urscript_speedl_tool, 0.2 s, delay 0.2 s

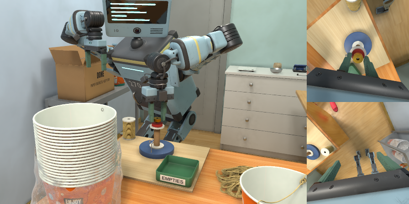R -261 191 1264, 0 100 0, -72 0 70, 110. L 20 340 979, 0 100 0, 91 0 42, 37. Base. Camera 485, 0 27 96, 100 -2 0

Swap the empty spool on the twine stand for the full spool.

speedl(in_tool([0.000, 0.000, 0.000, 0.00, 0.00, 0.00]), a=5) # right
rq_move(0) # right
speedl(in_tool([0.000, 0.000, 0.000, 0.02, 0.01, 2.12]), a=5) # left
rq_move(170) # left
set_base([0.000, 0.000, 0.00])
